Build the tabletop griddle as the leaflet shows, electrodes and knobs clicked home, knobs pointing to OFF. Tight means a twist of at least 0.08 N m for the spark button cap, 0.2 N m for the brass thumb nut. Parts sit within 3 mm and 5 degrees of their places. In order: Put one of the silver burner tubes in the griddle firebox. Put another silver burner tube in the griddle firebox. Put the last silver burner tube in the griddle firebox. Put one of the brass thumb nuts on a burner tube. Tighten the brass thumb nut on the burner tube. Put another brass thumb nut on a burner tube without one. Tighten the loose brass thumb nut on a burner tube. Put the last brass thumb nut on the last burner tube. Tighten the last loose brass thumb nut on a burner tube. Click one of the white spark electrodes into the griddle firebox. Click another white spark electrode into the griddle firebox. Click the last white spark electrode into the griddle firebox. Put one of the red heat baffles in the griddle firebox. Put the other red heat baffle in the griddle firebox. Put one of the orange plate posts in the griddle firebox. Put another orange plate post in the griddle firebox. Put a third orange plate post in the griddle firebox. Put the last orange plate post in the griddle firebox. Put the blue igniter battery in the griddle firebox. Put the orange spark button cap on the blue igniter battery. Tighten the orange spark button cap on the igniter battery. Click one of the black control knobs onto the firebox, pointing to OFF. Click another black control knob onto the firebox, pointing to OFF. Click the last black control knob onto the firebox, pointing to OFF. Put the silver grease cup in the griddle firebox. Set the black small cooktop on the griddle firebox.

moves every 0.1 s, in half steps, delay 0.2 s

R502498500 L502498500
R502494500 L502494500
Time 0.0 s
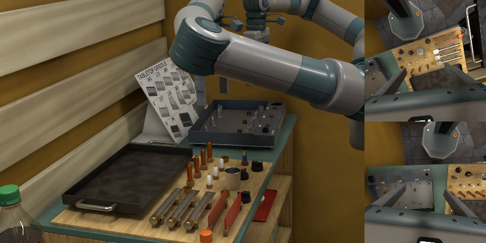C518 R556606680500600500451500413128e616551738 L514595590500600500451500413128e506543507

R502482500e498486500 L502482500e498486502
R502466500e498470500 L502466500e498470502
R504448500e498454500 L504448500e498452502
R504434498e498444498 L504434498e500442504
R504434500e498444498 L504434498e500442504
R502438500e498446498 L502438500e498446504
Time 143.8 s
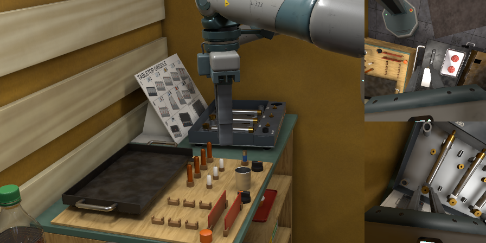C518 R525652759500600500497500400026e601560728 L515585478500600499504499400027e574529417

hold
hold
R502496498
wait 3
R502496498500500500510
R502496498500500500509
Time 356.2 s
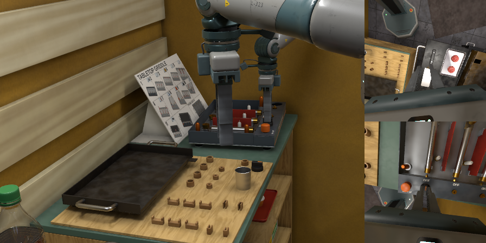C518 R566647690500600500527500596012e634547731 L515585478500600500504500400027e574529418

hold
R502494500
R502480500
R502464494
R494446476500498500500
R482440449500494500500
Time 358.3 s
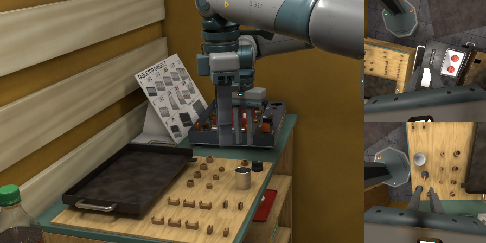C518 R536642613501600501411501545026e550580694 L515585477500600500504500400027e574529418

R499540490
R500522498
R500510500500500500500
hold
hold
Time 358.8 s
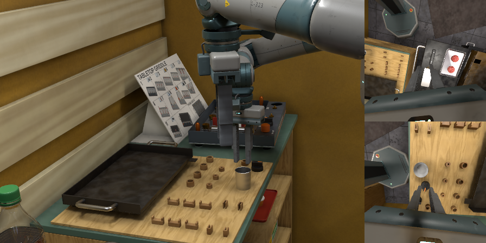C518 R535652608500600500409500541026e550585692 L515585477500600500504500400027e574529417

hold
hold
hold
R502498504
hold
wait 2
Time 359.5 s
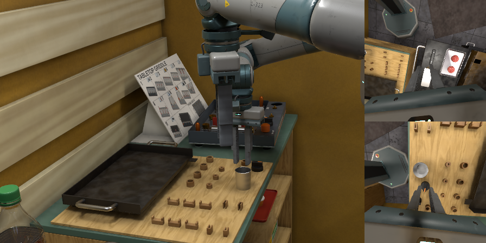C518 R535652608500600500409500541026e550585692 L515585477500600500504500400027e574529417

R502500502
R504508502
R504520500
R504534500
R502542500
R502540500
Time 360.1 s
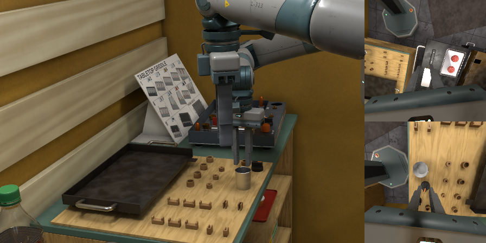C518 R535655608500600500409500541026e550587692 L515585477500600500504500400027e574529417

R502530502
R502518502
hold
hold
hold
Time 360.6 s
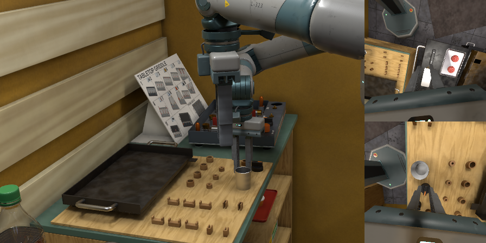C518 R535660609500600500409500541026e552590691 L515585477500600500504500400027e574529417

hold
R502498500500500500474
hold
hold
hold
R502492500
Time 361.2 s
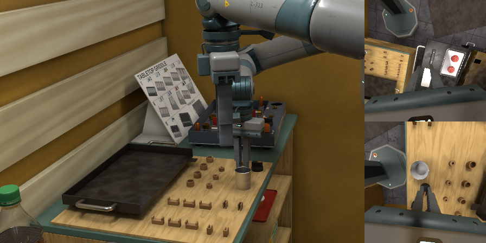C518 R535661608500600500409500541011e552590691 L515585477500600500504500400027e574529417

R502480500
R502456500
R502426502
R505396516
R515376539
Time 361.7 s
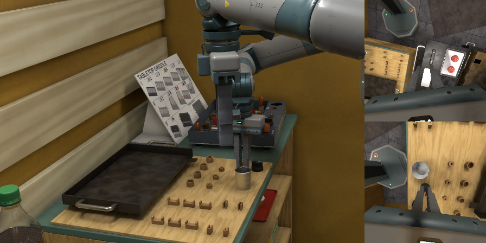C518 R535655608500600500409500541011e551587692 L515585477500600500504500400027e574529417

R528378574500492500500e535416565
R541400609500482500500e574416594
R551432636500462500500
R557460654500442498500
R559480660502426498500
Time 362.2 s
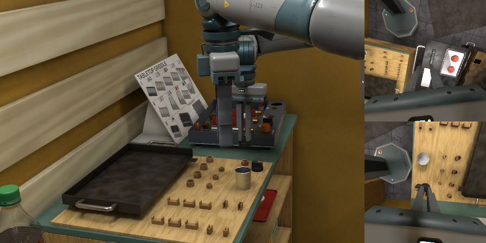C518 R540634623499600500406499534011e560572706 L515585477500600500504500400027e574529417

R559490658502416498500
R559496656502410500500
R556498652502408500500
R556498650502408500500
R554498648502408500500
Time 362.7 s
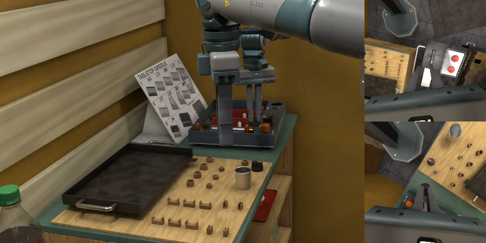C518 R551632654500600499402500479011e596562726 L515585478500600500504500400027e574529418

R554498648502408500500
R554498648502408500500
R554498650502408500500e650446500
R556500650500412500500e640452491
R556504652500420500500e623458484
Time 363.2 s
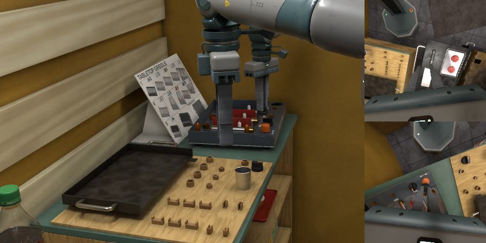C518 R562632684500600500434500425011e631549731 L515585478500600500504500400027e574529418

R556514644502436500500e605464483
R551524632502454500500
R541536605502472500500
R528546576502484500500
R518544545
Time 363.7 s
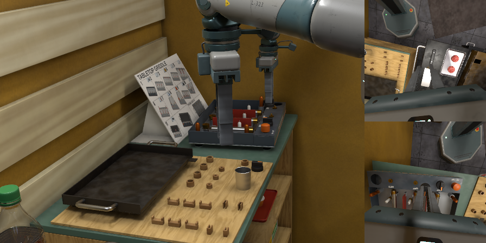C518 R571635709500600499468499405011e649543729 L515584478500600500504500400027e574529418

R510536523
R507522507
hold
hold
R502498498
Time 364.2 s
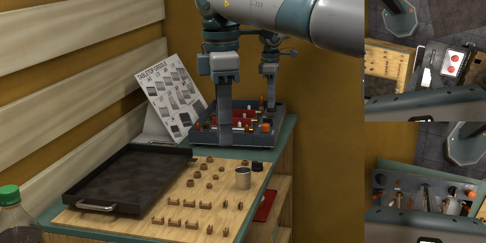C518 R574643717500600500473500404011e651542728 L515585478500600500504500400027e574528418

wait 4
R502498498
R502498496
hold
hold
hold
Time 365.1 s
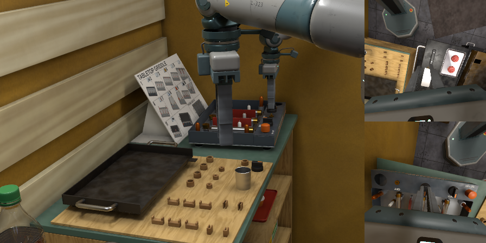C518 R574643717500600500473500404011e651542728 L515585478500600500504500400027e574528418

hold
R502500500
R500504500
R500510500
R502512498
R502512498
R502512498
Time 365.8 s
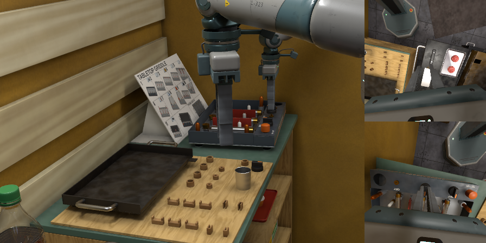C518 R574644717500600500473500404011e650542728 L515585478500600500504500400027e574528418

R502512498
R502514498
R502512498
R502512498
R502516498
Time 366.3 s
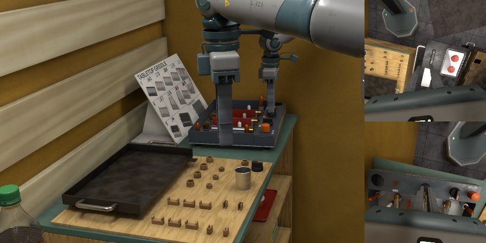C518 R574647717500600500473500404011e649542728 L515585478500600500504500400027e574528418

R502520498
R502524498
R502498500
R502498498
hold
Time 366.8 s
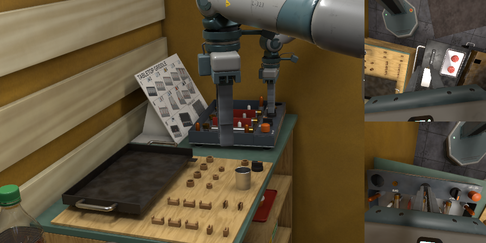C518 R574647717500600501473500404011e649542729 L515585477500600500504500400027e574529418

hold
R502498498500500500500
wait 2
R502494496
R502492496
R502490496
hold
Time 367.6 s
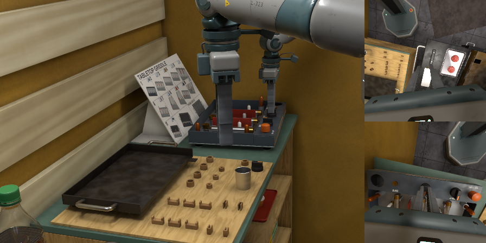C518 R574647717500600500473500404011e649542728 L515585478500600499504499400027e574529418

hold
R502496496
hold
hold
hold
R502498498
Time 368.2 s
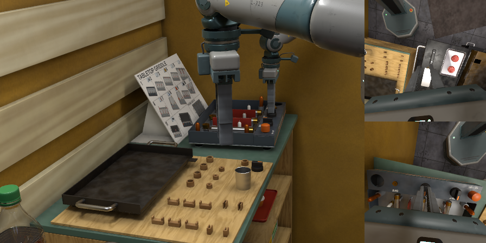C518 R574647717500600500473500404011e649542728 L515585478500600499504499400027e574528418

hold
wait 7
R502498498500500500515
hold
hold
hold
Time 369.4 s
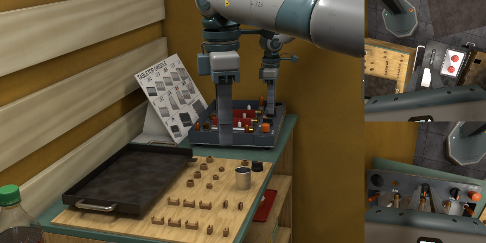C518 R574647717500600500473500404026e649542728 L515585478500600500504500400027e574528418

R502492500
R502478498
R499460492
R490442477
R474436452
R451448414
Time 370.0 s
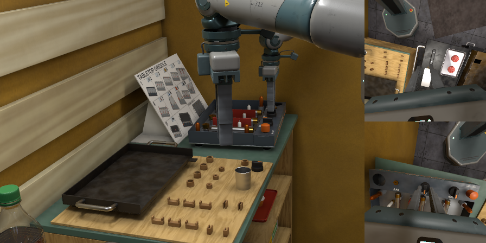C518 R573642716500600500473500404026e650541728 L515585478500600499504499400027e574528418

R432464379
R416482356500502500500
R411492347500504500500
R417496342
R428498335498504500500
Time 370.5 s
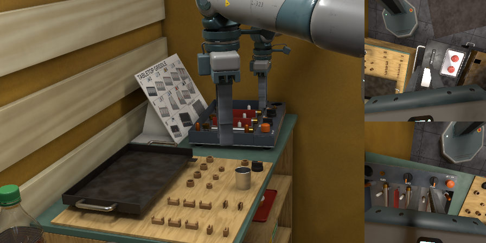C518 R560635694500600501472501404026e633547731 L515585478500600499504499400027e574528418

R444496330498504500500
R462498325498504500500e325566466
R477498321500504500500e322560454
R489502320500504502500
R498510322
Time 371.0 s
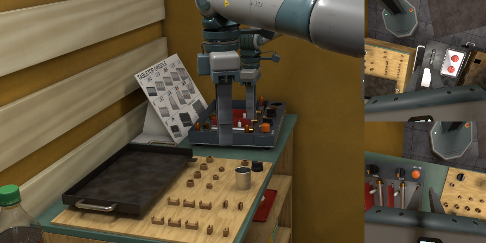C518 R548635660500600500469500405026e599561727 L515585478500600499504499400027e574528418

R502522331498504500500
R502542351
R504558379
R505568417
R506566449
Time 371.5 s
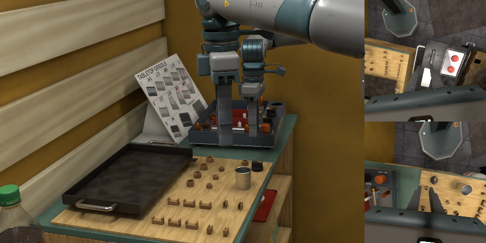C518 R547641629500600501467501406026e567575711 L515585477500600500504500400027e574528418

R506554477
R505538492
hold
hold
hold
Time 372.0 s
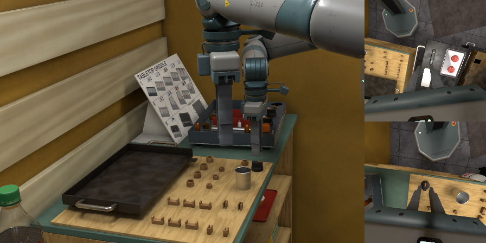C518 R548651622500600500467500406026e563583705 L515585478500600500504500400027e574528417

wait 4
R502500502
hold
hold
hold
R502508500500502500500
R504520502500504500500
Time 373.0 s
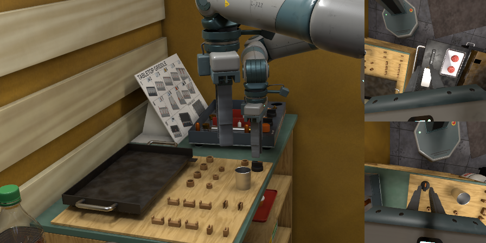C518 R548652622500600500467500406026e564583706 L515585477500600500504500400027e574528417

R504534502
R504544502500504500500
R502540500
R502532500
hold
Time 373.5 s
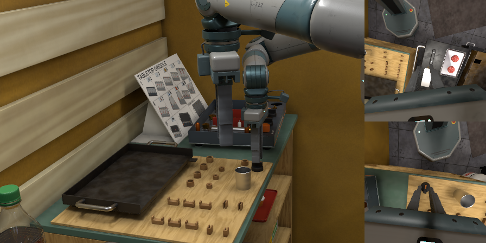C518 R548657623501600500465500406026e565585706 L515585477500600500504500400027e574528417

R502508500
hold
hold
hold
R502498500500500502474
hold
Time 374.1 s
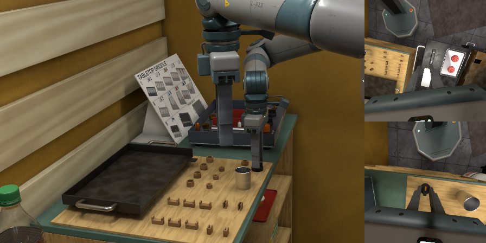C518 R548661622500600500464500407026e566587705 L515585477500600500504500400027e574528417

hold
hold
R502496502
R502486502
R502468502
R502436500e484464501
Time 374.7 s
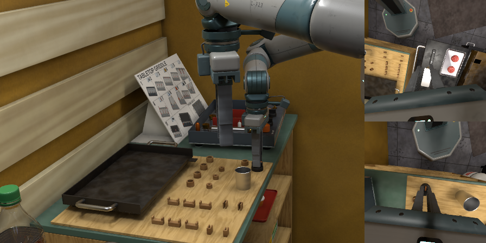C518 R548660622500600500464500407011e566587705 L515585477500600500504500400027e574528417

R498406506e482446503
R494380529500502500500e502426526
R491372563500506498500e534412547
R492390605500522498500e582412576
R493420639500544498500e621422586
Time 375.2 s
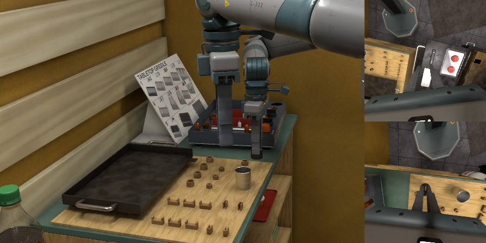C518 R547648624499600500464500407011e564580707 L515585477500600500504500400027e574528417

R495452657500572500500e648432588
R495472663500596500500
R499486659500612500500
R504494650500622500500
R510498646502626500500
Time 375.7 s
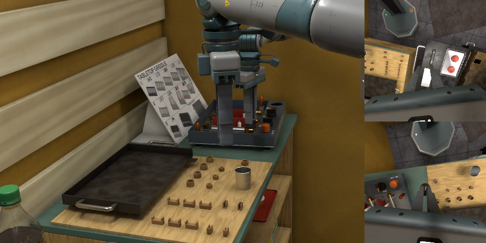C518 R546632652500600499430500429011e593562726 L515584478500600500504500400027e574528417

R517498641502626500500
R525496638502626502500
R535496638502626502500
R545496635502628502500
R555498630502628500500e613458503
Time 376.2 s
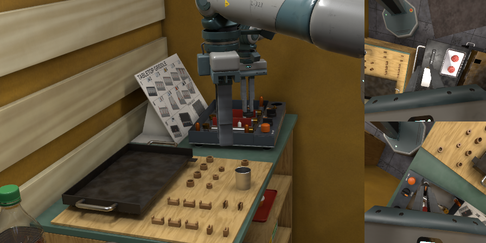C518 R548632681500600499400500507011e619553731 L515585478500600500504500400027e574528417

R564498625500628500500e608462495
R570498623500626500500
R576498620500626500500
R580498620502626500500
R583500628502620500500e589468481
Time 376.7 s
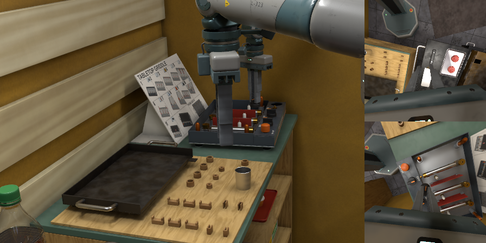C518 R559632706500600499443501582011e641545730 L515585478500600500504500400027e574529418

R583502636502612500500e581472479
R577512634502588500500e565484483
R570522623502564500500
R554538596502538500500
R542548567502520500500
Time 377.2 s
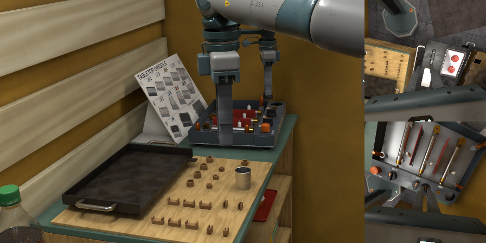C518 R574632730500600499511501599011e655540727 L515585478500600500504500400027e574529418

R525546536
R513536515
R506520504
hold
hold
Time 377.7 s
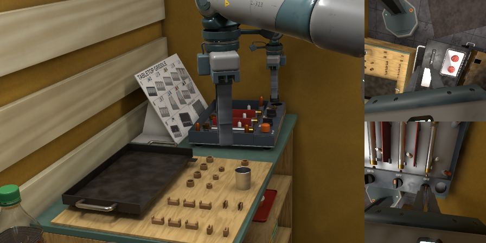C518 R581642743500600500527500596011e657540726 L515585478500600500504500400027e574529418

hold
R502498498
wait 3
R502496496
hold
hold
R502498498
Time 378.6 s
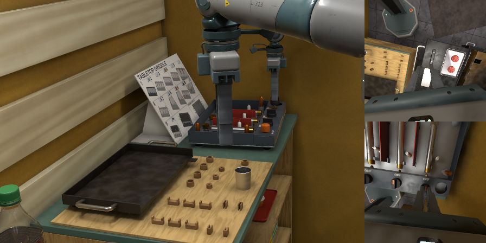C518 R581642743500600500527500596011e657539726 L515585478500600499504499400027e574528418

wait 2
R502500498
R500504498
R500508498
R500512500
R502512500
R502512498
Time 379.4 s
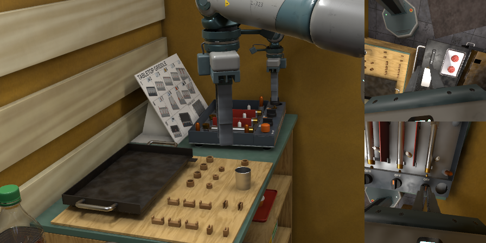C518 R581643743500600500527500596011e656540726 L515585478500600500504500400027e574528418

R502512498
R502512498
R502512498
R502512498
R502514498
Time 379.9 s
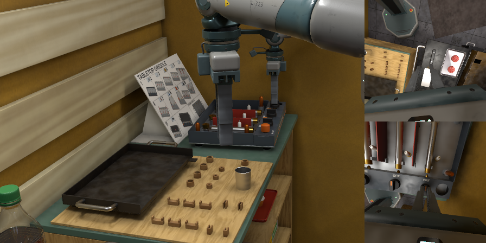C518 R581646743500600500527500596011e655540727 L515585478500600499504499400027e574528418

R502518498
R502524498
R502528498e490516505
R500500500e500500500
hold
